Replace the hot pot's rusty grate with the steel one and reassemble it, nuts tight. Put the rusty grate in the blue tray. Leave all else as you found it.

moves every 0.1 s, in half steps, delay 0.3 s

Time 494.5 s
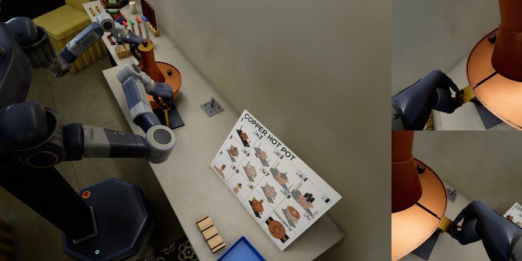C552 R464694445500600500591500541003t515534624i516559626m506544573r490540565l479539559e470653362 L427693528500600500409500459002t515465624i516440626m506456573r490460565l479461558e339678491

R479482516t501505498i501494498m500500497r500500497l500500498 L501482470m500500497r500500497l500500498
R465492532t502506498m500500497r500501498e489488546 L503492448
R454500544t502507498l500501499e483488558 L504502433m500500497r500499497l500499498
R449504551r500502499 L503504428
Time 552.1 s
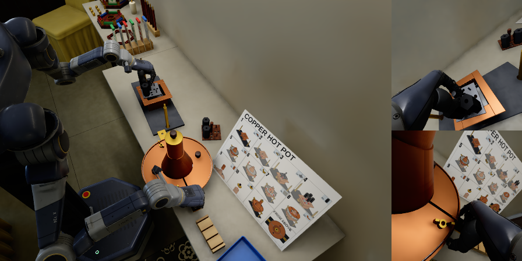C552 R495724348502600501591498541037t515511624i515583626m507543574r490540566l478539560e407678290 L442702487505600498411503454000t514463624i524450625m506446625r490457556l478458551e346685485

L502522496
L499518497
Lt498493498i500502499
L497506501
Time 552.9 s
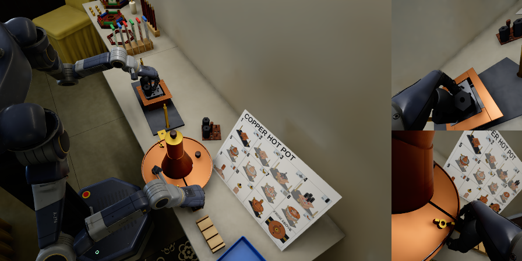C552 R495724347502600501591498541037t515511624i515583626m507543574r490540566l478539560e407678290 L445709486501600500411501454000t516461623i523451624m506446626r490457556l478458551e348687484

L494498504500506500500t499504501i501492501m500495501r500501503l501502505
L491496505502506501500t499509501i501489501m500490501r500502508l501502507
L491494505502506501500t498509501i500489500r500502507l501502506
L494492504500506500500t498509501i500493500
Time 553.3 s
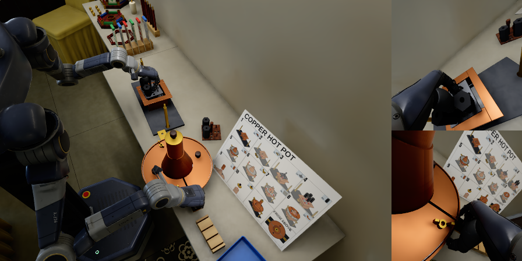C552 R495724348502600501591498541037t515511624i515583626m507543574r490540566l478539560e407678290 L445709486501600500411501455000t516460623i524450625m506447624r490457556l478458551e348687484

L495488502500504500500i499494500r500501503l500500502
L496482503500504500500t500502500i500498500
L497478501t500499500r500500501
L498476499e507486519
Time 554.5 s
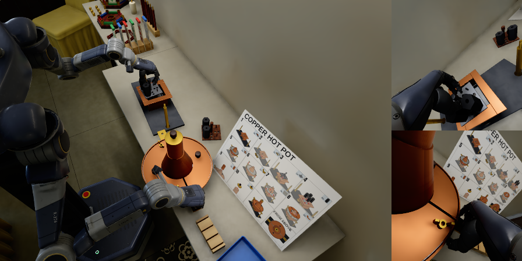C552 R495724348502600501591498541037t515511624i515583626m507543574r490540566l478539560e407678290 L443701488500600500408500461017t515470624i524437625m506438625r490460566l478461559e348682490

L490500506499482502500
L492498503500486500500
hold
hold
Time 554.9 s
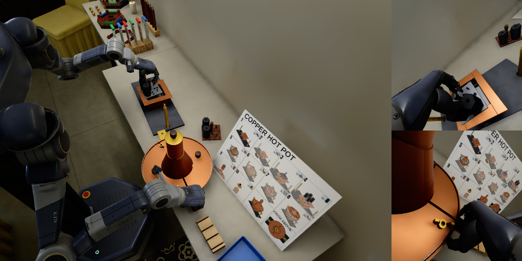C552 R495724348502600501591498541037t515511624i515583626m507543574r490540566l478539560e407678290 L442701488500600500410500456017t515470624i524437625m506438625r490460566l478461559e348682490

Lt500495500i500503500m500504500
Lm500505500
Lt500495500i500504500m500505500
Lt500495500i500504501m500505500
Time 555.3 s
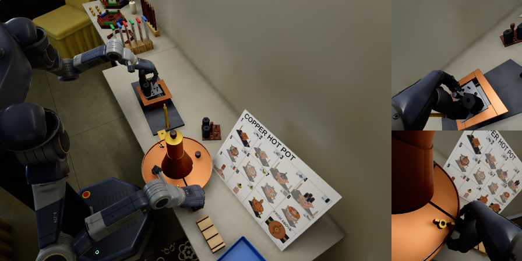C552 R495724348502600501591498541037t515511624i515583626m507543574r490540566l478539560e407678290 L442701488500600500412500452017t515469624i524437625m506438625r490460566l478461559e349683489

Lt501500500m500505500
Li500505500m500505500
Li500507500m500504500
Lt500498500m500501500
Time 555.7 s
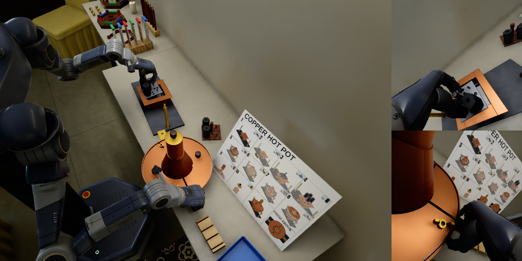C552 R495724348502600501591498541037t515511624i515583626m507543574r490540566l478539560e407678290 L442701488500600500412500452006t515465625i524441626m506444625r490460566l478461559e349683489

Lt500493498i499502498m500501498r500500499
Lt500491498m500502498r500500497l501500497
L498498499t501491497i499501498
L500492500t501493498m500503499r500500497
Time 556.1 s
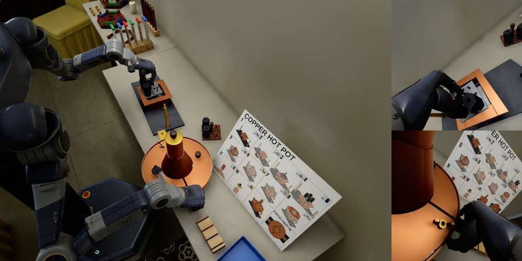C552 R495724348502600501591498541037t515511624i515583626m507543574r490540566l478539560e407678290 L442701488500600500412500452003t515466625i525447626m506448626r490460566l478461559e349683489

L500484500i499503499r500500497l500500498
L498480499i499504499m500504498l500500498
L496480498t500493498i499505498r500500497l501499498
L498480499499502497500t500492497m499504498l501499498
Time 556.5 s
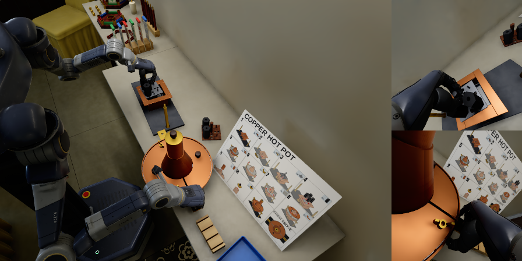C552 R495724348502600501591498541037t515511624i515583626m507543574r490540566l478539560e407678290 L442700488500600500412500452001t515463624i524445625m506447625r490460562l479461556e349683489

L499486497t501491497i498505498r500499497l500499498
Ll500500498
L500496500499500497500r500499498l500499498
L500494500
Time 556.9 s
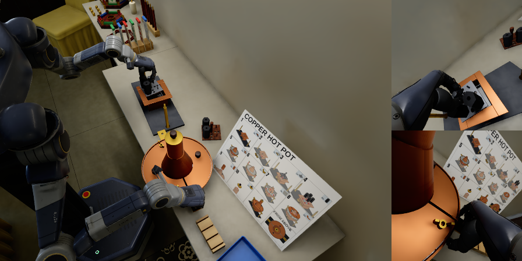C552 R495724348502600501591498541037t515511624i515583626m507543574r490540566l478539560e407678290 L442697488501600500412501453001t515463624i524446625m506449624r490460559l479460554e350682490

L499494497499502497500
L499496497499502497500t500492498i499506498r500499499l500499499
L499496497499502497500
L498496499499502497500
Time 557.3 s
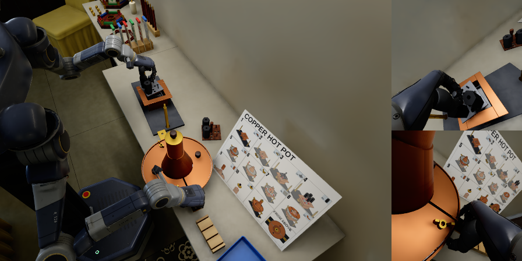C552 R495724348502600501591498541037t515511624i515583626m507543574r490540566l478539560e407678290 L443696488502600499412501453000t515462624i523445625m505449624r490459557l479459551e350682490

L498496499499500497500t500491497r499499499
L499496497499500497500
L499496497499502497500
L499496497499502497500
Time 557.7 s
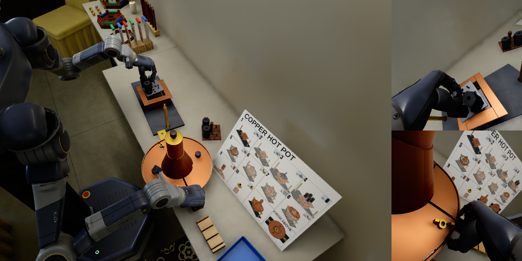C552 R495724348502600501591498541037t515511624i515583626m507543574r490540566l478539560e407678290 L443696488504600498411503455000t515462624i524445625m505449624r490458556l478458551e349683489

L499496497499502497500
L499494497499502497500
L499494497500500496500
L500496500500500496500
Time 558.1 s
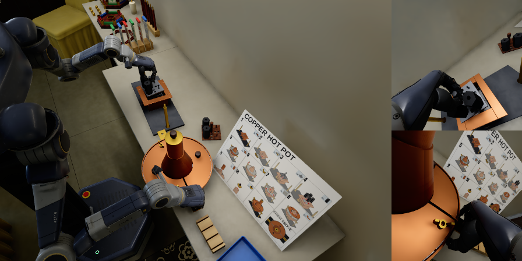C552 R495724348502600501591498541037t515511624i515583626m507543574r490540566l478539560e407678290 L443696488506600498411504455000t515462624i524445625m505449624r490458556l478458551e348683489

L498496499499502497500
L498496499
L499496497499500497500
L499496497497500496500
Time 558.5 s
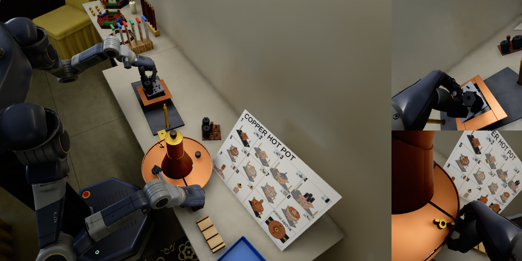C552 R495724348502600501591498541037t515511624i515583626m507543574r490540566l478539560e407678290 L444696487508600497410506456000t515462624i524445625m505449624r490458556l478458551e347684487

L499494497499502497500
L498494499499502497500
L498496499499502497500
L498496499499500497500
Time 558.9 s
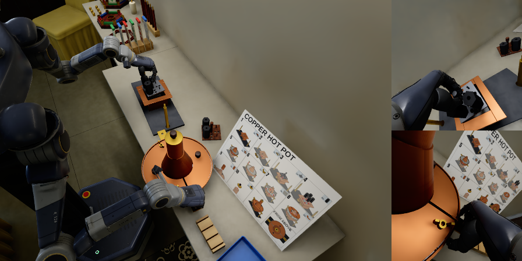C552 R495724348502600501591498541037t515511624i515583626m507543574r490540566l478539560e407678290 L444696487510599496410507457000t515462624i524445625m505449624r490458556l478458551e347685487

L499496497499500497500
L499496497499502497500
L499496497499502497500e493498501
L498496499499502497500e493498501
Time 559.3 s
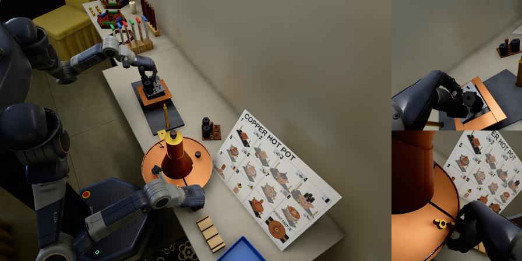C552 R495724348502600501591498541037t515511624i515583626m507543574r490540566l478539560e407678290 L444696487512599495410509457000t515462624i524445625m505449624r490458556l478458551e346685486

L498496499499500497500e496500500
hold
L500494500501500498500
hold
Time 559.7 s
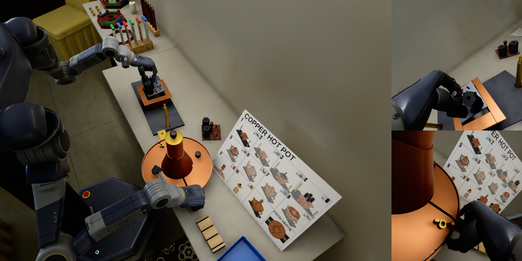C552 R495724348502600501591498541037t515511624i515583626m507543574r490540566l478539560e407678290 L445696487514599494410510458000t515462624i524445625m505449624r490458556l478458551e345685485

Lt500491497i499505498m501502499r500499500
hold
hold
L495500497499506497500
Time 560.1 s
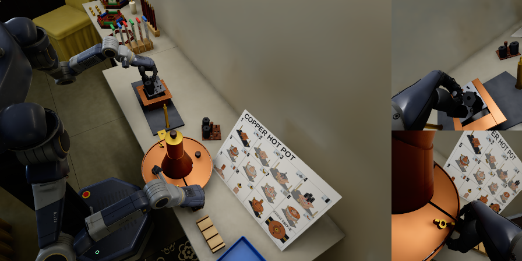C552 R495724348502600501591498541037t515511624i515583626m507543574r490540566l478539560e407678290 L445696487515599494410511458000t515462624i524445625m505449624r490457556l478458551e345685485

L493504497499510493500
L493506497499508493500
L496508498
L498510499
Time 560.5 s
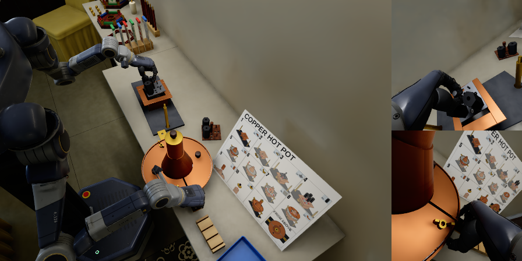C552 R495724348502600501591498541037t515511624i515583626m507543574r490540566l478539560e407678290 L445696487516599494409512461000t515462624i524445625m506448625r490457556l478458551e344685485

L498508499
L493504501
L488502503
L482500505501500503500
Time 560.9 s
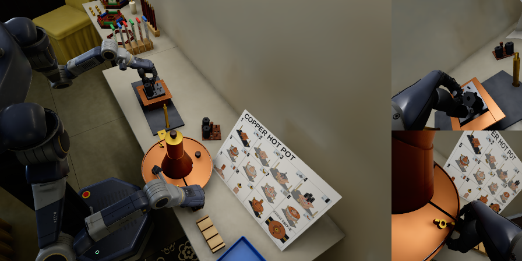C552 R495724348502600501591498541037t515511624i515583626m507543574r490540566l478539560e407678290 L444699486518598493408514463000t515462624i524445625m506448625r490457556l478458551e341687481

R498498499 L482498505502500505500
L488496503502500505500
L493496501502500505500
hold
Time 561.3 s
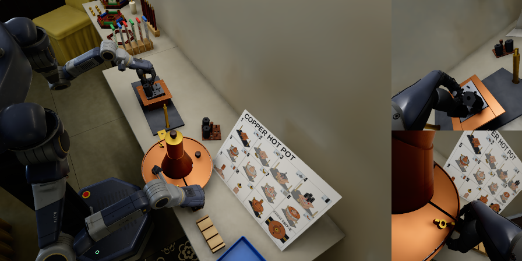C552 R495724348502600501591498541037t515511624i515583626m507543574r490540566l478539560e407678290 L442700487516598493408513463000t515462624i524445625m507448625r490457556l478458551e339688479

hold
L498502499504500506500
L502506496505500513500
L506512496504500515500
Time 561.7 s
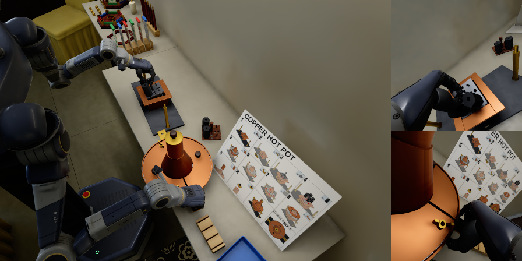C552 R495724348502600501591498541037t515511624i515583626m507543574r490540566l478539560e407678290 L441700487514599494408511463001t515462624i524445625m507448625r490457556l478458551e339687481

L509516495505500513500
L511520496506500512500
L512522494505500509500
L507522495
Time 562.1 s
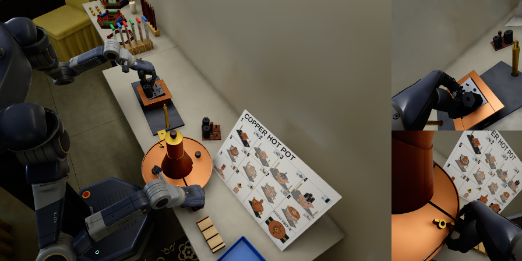C552 R495724348502600501591498541037t515511624i515583626m507543574r490540566l478539560e407678290 L442702487505600497407504464001t515462624i524444625m507448625r490457556l478458551e343685485

L504518495
L502512496
L499506497
hold
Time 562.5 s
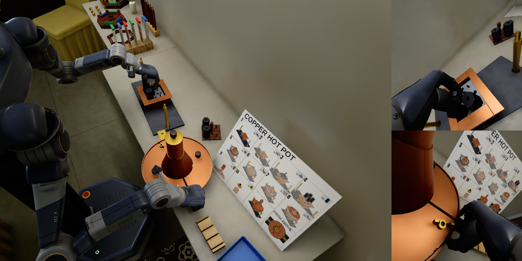C552 R495724348502600501591498541037t515511624i515583626m507543574r490540566l478539560e407678290 L444708486500600500407500464000t515462624i524444625m507448625r490457556l478458551e348685486

Lt501492497m499504498
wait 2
L498498499t501496499i499503499m500502499
Lt500500501i501500500m501500500
Lt500502500i500498500m501498500
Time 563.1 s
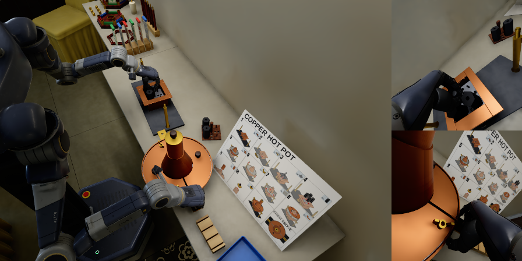C552 R495724348502600501591498541037t515511624i515583626m507543574r490540566l478539560e407678290 L445710486500600500407500464000t515461624i524445625m506448625r490457556l478458551e347686485

Lt500502500i500497500m500497500
L498498499t500504500i500496500m500496500
L498496499t500508500i500493500m500488500r500501502l500501501
L498482499i499494500m500487500r500503504l501503503
L498464499m500491500r500501505l500501504e513484524
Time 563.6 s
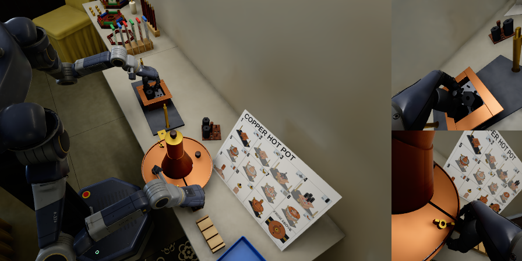C552 R495724348502600501591498541037t515511624i515583626m507543574r490540566l478539560e407678290 L445710486500600500407500464005t515464624i525442626m506446625r490457556l478458551e347686485

L498452499m500498501r500501503l500501503e518478531
L497450501r500500502l501501505e519478529
L498468499r500500502
L498488499r500500502l501500504
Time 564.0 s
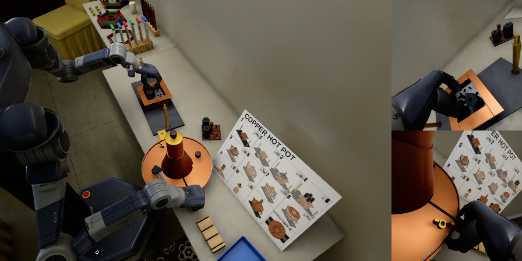C552 R495724348502600501591498541037t515511624i515583626m507543574r490540566l478539560e407678290 L445704486500600500407500464021t515471624i524435626m506433625r490459560l478460554e348684487

Lr500500502l500500502
Lr500500502
Lr500500502
Lt500505501i500494501m500504497
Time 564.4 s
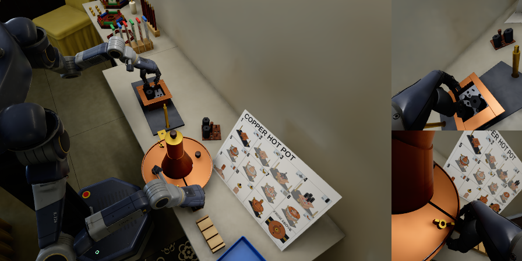C552 R495724348502600501591498541037t515511624i515583626m507543574r490540566l478539560e407678290 L445699486500600500407500464021t515471624i524435626m506434626r490459563l479461559e351681491

Lt500517503i498480503m499516485r500501501
Lt500530501i496469501m499523466r500501501
Lt501533498i493469497m500517461
Lt500524496i494480495m501505470
Li496491497m501500486
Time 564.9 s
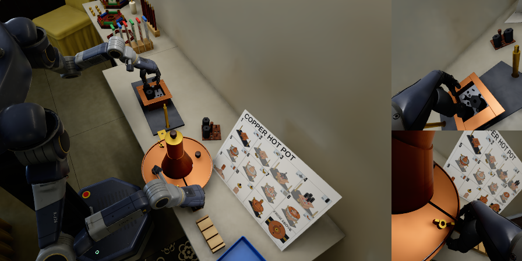C552 R495724348502600501591498541037t515511624i515583626m507543574r490540566l478539560e407678290 L445699486500600500407500464034t515483627i523420628m506447615r490460565l478461559e351681491

Lm500500495
Lm500499496
hold
hold
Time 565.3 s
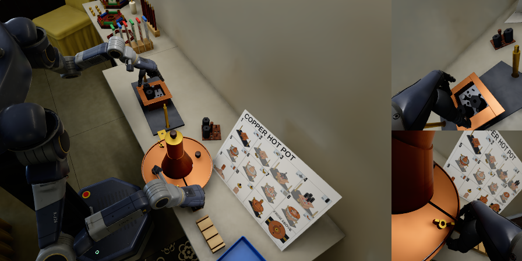C552 R495724348502600501591498541037t515511624i515583626m507543574r490540566l478539560e407678290 L445699486500600500407500464069t515511623i516396624m506458578r490460566l479461559e351681491

hold
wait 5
L505486494500502500500t500494502i499502501
L517474484500506500500t500484502i499510502
L539480465500516500500i500511501
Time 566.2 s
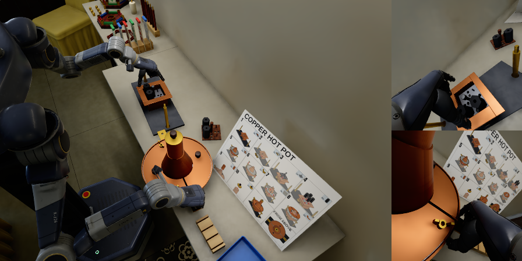C552 R495724348502600501591498541037t515511624i515583626m507543574r490540566l478539560e407678290 L445699486500600500407500464071t515512623i516395624m506456575r490460566l479461559e351681491

L560494449500524500500t500490499i500513500
L574498438500528500500t500493499i500511500
L579498434500530500500t500489500i500512500e581472512
L580498432499530497500t500487500i500512500e581470508
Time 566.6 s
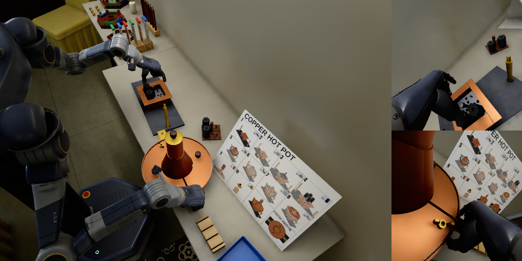C552 R495724348502600501591498541037t515511624i515583626m507543574r490540566l478539560e407678290 L451695481499600500404499472051t515497625i515406626m506456575r490460566l479461559e357679494

L579498434499530497500t500489500i500511500
L577498433501530498500t500497500i500503500m500500499
L577498433501530498500i500502500m500500499
L579500434498532499500m500500501
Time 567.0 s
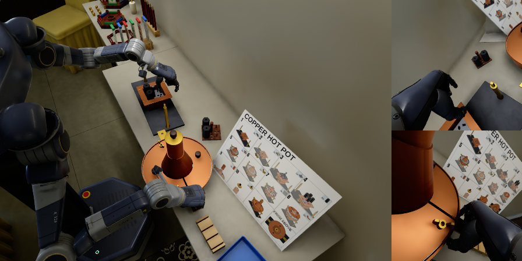C552 R495724348502600501591498541037t515511624i515583626m507543574r490540566l478539560e407678290 L469695466499600500400499494030t515485625i515421625m506456575r490460566l479461559e375673497

L579500434498532499500t501497499i501506499m500500499e580466472
L579498434499530497500t501497500i500502500m500500501e578462467
L579502434499530497500t500496500i500503500m500500499
L574516438499530497500t500499500i500499500m500500501
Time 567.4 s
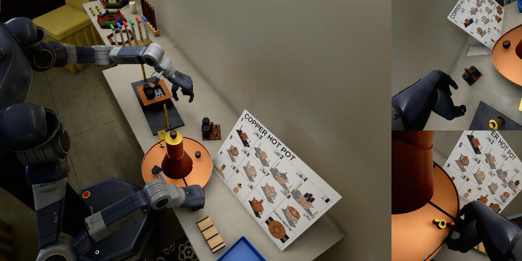C552 R495724347502600501591498541037t515511624i515583626m507543574r490540566l478539560e407678290 L487695451499600500402499518027t515483625i515425625m506457574r490460566l479461559e394667493

L567534444499526497500i500499500
L550556460501518498500
L528568478501512498500
L510562494
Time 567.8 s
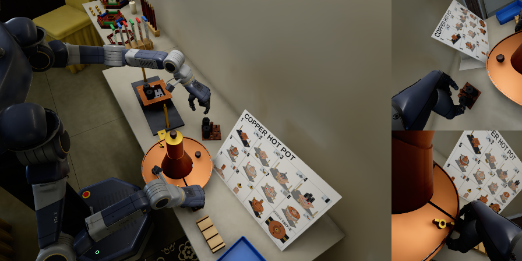C552 R495724347502600501591498541037t515511624i515583626m507543574r490540566l478539560e407678290 L504698437499600500408499540022t515479624i516427625m506457574r490460566l479461559e411660484

L500544500
L498522504
L496508503
L497500501
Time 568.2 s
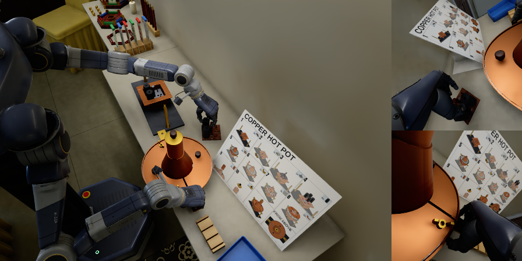C552 R495724347502600501591498541037t515511624i515583626m507543574r490540566l478539560e407678290 L510711432499600500411499546023t515480624i515426625m506457575r490460566l479461559e416662474

hold
hold
hold
hold
L496498503
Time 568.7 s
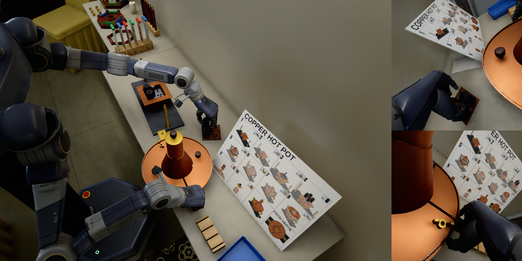C552 R495724347502600501591498541037t515511624i515583626m507543574r490540566l478539560e407678290 L510713432500600500411500546023t515480624i515426625m506457575r490460566l479461559e416663473

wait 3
L496508500500502500500
L496518500500504500500
L496524500498504499500e499504497
L496524500
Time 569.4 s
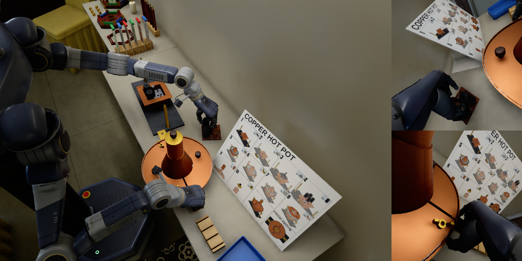C552 R495724347502600501591498541037t515511624i515583626m507543574r490540566l478539560e407678290 L510713432500600500411500546023t515480624i515426625m506457575r490460566l479461559e416663474

L496522500500502500500
L494518499500504500500
L496508500
hold
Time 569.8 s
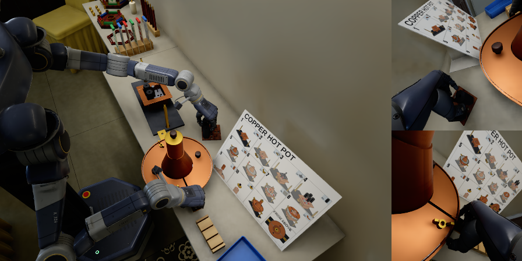C552 R495724347502600501591498541037t515511624i515583626m507543574r490540566l478539560e407678290 L510718432500600500412500548023t515480624i515426625m506457575r490460566l479461559e415664473

L497498501
hold
Lt500497500i500504500
L497500501t500496500
Lt500496500i500504500
Lt500496500i500504500
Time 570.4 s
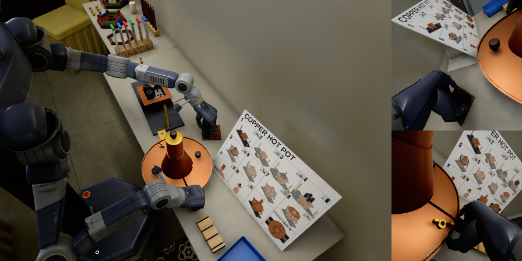C552 R495724347502600501591498541037t515511624i515583626m507543574r490540566l478539560e407678290 L509720432500600500413500550023t515480624i515426625m506457575r490460566l479461559e415665472

Lt500497500i500504500
Lt500497500i500505500
Lt500499500i499500500
Lt500496499i500505499m500500499
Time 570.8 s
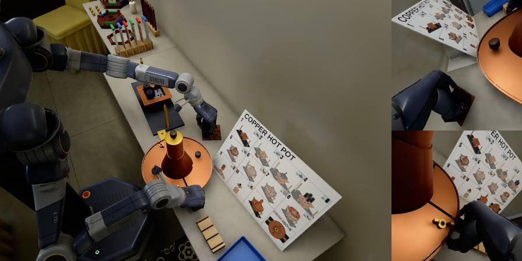C552 R495724347502600501591498541037t515511624i515583626m507543574r490540566l478539560e407678290 L510721432500600500413500550017t515475624i516430625m506457575r490460566l479461559e415665472

Lt500490498i501510497m500500497r500500497l501499498
Lt501487497i502515496
L497496501i502513496m500500497r500500497l501500497
L497484501t501486496i502514496m500500497r500500497l500500498
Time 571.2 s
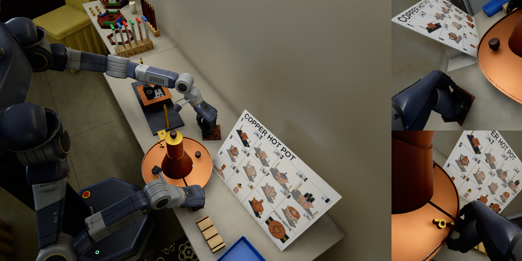C552 R495724347502600501591498541037t515511624i515583626m507543574r490540566l478539560e407678290 L509721432500600500413500550014t515474624i515432626m506457574r490460566l479461559e415665472

L497470501m500500497r500500497l500500498
L497458501m500500497r500500497l500500498
L497450501
L497432501m500500497r500499497l501499498
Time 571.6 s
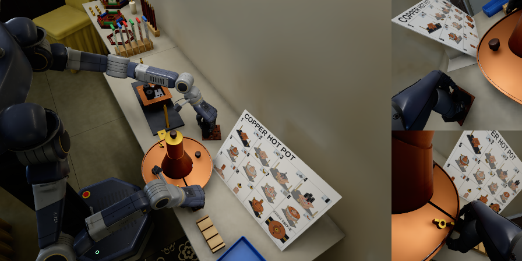C552 R495724347502600501591498541037t515511624i515583626m507543574r490540566l478539560e407678290 L509720432500600500413500550013t515473624i516434625m506456570r490460562l479461556e415665473

L497416501e512464517
L493404505m500500497l500499498e509458522
L484400515500498500500e506460525
L466412533500494500500m500499498r500499499l500499498
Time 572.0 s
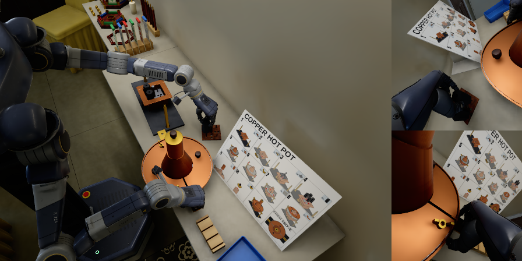C552 R495724347502600501591498541037t515511624i515583626m507543574r490540566l478539560e407678290 L510708432500600500413500550013t515473624i516434625m506456567r490460559l479460554e416661475

L445434554500490500500
L431464569500488500500
L426488575499486502500m500499499r499499499e433520556
L423498576499484502500e426522553
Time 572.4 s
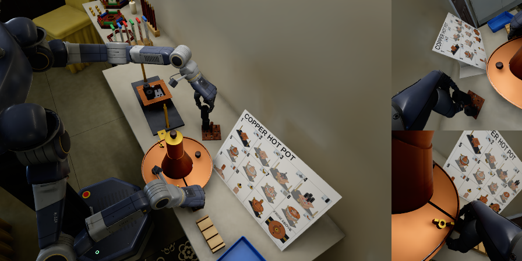C552 R495724347502600501591498541037t515511624i515583626m507543574r490540566l478539560e407678290 L506688435500600500412500548013t515473624i516434625m506456564r490459557l478459552e415654482

L422500578499486502500e423526545
L422500578499486502500e419526539
L423500576500486500500e418524532
L423502576500486500500e417524524
